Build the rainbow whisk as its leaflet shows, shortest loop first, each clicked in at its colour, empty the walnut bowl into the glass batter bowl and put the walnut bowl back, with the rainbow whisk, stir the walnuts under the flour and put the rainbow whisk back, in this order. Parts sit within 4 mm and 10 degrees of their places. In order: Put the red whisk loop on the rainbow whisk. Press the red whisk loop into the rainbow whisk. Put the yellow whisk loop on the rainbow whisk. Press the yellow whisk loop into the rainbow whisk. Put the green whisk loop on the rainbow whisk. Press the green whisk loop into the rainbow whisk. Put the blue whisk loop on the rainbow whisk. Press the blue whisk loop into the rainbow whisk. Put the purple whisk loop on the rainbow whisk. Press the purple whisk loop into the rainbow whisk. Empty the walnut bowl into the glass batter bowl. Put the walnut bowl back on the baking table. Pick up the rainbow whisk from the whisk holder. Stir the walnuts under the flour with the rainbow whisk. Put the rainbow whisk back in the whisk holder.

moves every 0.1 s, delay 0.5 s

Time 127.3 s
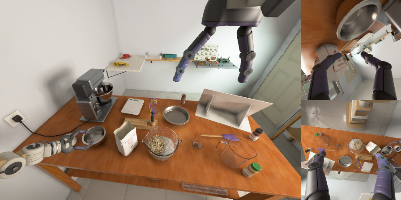C538 R533528308500600500400500502126t500426646i500574647e555474252 L408646346554551567450455574050t500534646i500467646e369563265 E501538

L501498498500500500500 B513512577
L501498498 B513512578
B512512574
B511511569
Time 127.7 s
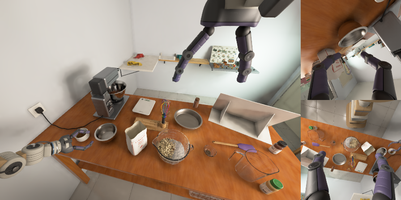C538 R533528308500600500400500502126t500426646i500574647e555474252 L408646346554551567450455574050t500534646i500467646e369564266 E501538

B510509559
B508507548
B506505534
B503503520
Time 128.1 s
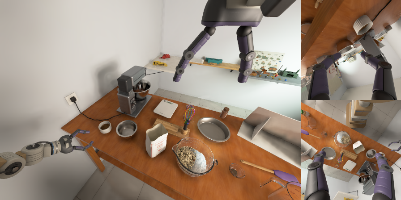C538 R533528308500600500400500502126t500426646i500574647e555474252 L408646346554551567450455574050t500534646i500467646e369564265 E501538

hold
hold
hold
hold
